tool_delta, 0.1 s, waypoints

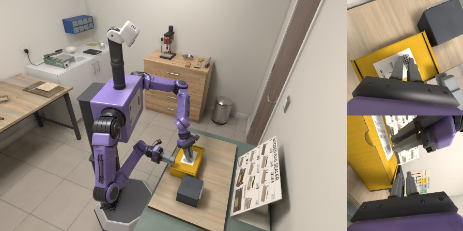R 50 868 751, 90 0 -43, 0 -100 0, 12. L 147 876 794, 27 89 -37, -81 0 -59, 16. Base. Camera 991, 4 59 81, 100 -6 0

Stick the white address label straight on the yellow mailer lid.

R501500500500500500500 L501514519500500500500 B500500501
